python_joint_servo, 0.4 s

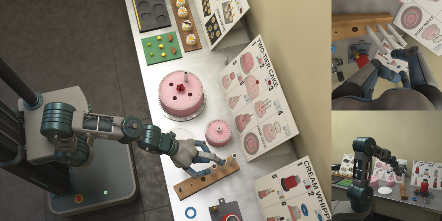R joints 66 -52 2 120 8 10 6, 601 -318 1006, 68 -32 -66, 60 -28 75, 14, tips 0 28 121, 26 0 158, 0 62 157, -26 0 158. Torso joints 526. Base. Camera 471 -631 2286, 2 40 -92, 97 -21 -7
arm.servo_j([1.150, -0.908, 0.035, 2.088, 0.146, 0.173, 0.102])
arm.gripper.move(0.014)
arm.move_thumb(0.000, 0.028, 0.121)
arm.move_index(0.026, 0.000, 0.158)
arm.move_middle(0.000, 0.062, 0.157)
arm.move_ring(-0.026, 0.000, 0.158)
torso.move(0.526)
base.move(0.000, 0.000, 0.000)

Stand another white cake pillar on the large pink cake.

arm.servo_j([1.135, -0.874, 0.148, 2.068, 0.130, 0.080, 0.104])
arm.move_thumb(0.000, 0.029, 0.121)
arm.move_index(0.027, 0.000, 0.158)
